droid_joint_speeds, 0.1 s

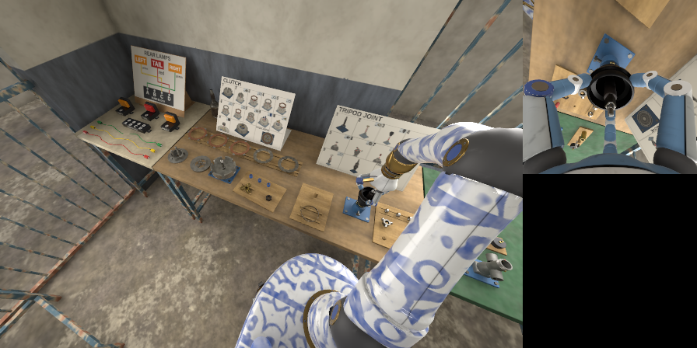R joints 8 32 2 104 -2 43 -5, 523 -49 934, 2 0 -100, 100 2 2, 62, tips 0 -37 141, 33 21 141, -35 21 142. Torso joints 568. Base. Camera 7 181 1583, 54 25 -81, 42 -91 0

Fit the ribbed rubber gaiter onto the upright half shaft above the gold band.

[0.00, 0.00, 0.00, 0.00, 0.00, 0.00, 0.00, 0.67, 0.000, 0.000, 0.000, 0.000, 0.000, 0.000, 0.000, 0.000, 0.000, 0.000, 0.000, 0.000, 0.00]
